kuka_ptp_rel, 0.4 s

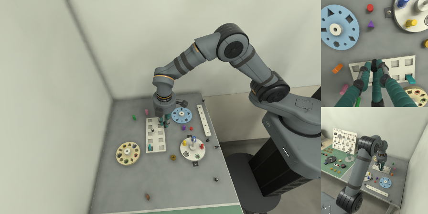R joints 40 -38 38 89 -18 58 -50, 608 -122 69, 5 -3 -100, -56 83 -6, 17. Torso joints 747. Base. Camera 597 338 711, 3 -67 -74, -100 5 -9

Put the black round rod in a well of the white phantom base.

PTP_REL {A1 -2.22, A2 -8.39, A3 -6.26, A4 12.66, A5 2.32, A6 -6.22, A7 12.30}
GRIP(10.1)
